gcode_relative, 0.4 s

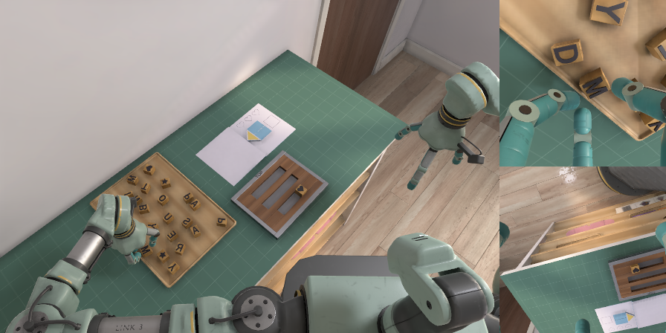R 423 -180 307, 0 0 -100, 0 100 0, 142, tips 0 -82 147, 71 41 147, -71 41 147. L 280 540 51, 0 0 -100, 52 -85 0, 26, tips 0 40 147, 10 -6 146, -10 -6 146. Base. Camera -81 235 1046, 54 0 -84, 1 -100 1

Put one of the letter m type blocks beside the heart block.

T2 G91 G1 X0.4 Y0.5 Z-15.4 A0.0 B0.0 C-0.5 S25.9
